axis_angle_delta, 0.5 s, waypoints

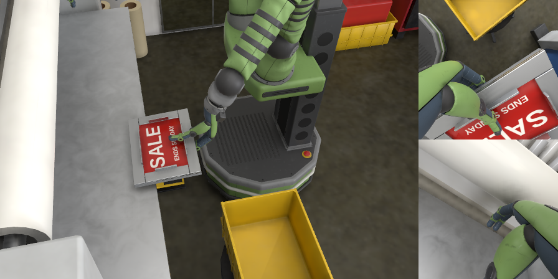R 660 81 1181, 0 0 -100, 100 0 0, 118, tips 15 -28 141, 23 110 144, 6 110 144. L 477 551 970, 89 -5 -45, 45 -3 89, 26, tips 15 -20 147, 24 -61 144, 6 -62 144. Camera 549 1367 1930, -13 -64 -76, -98 21 -1

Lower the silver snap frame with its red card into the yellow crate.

right position: 0.0 0.0 0.0; rotation: 0.52 -0.83 0.20 0.1
left position: -13.5 9.5 -2.1; rotation: 0.24 -0.97 0.04 1.6; gripper: 1.2; thumb: 0.0 -1.1 0.0; index: -0.2 1.5 -0.5; middle: 0.0 0.9 -0.4
